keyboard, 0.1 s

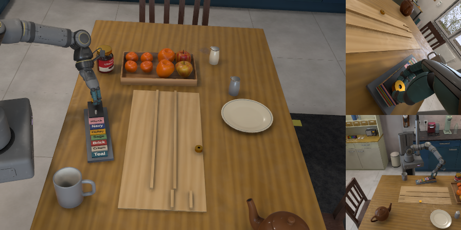R -231 956 1208, 0 100 -1, 40 -1 -92, 20, tips 13 23 104, 20 55 105, 6 56 105. Base. Camera 1027, 3 64 77, 100 -5 0

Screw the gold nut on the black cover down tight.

> s1 e10 x15
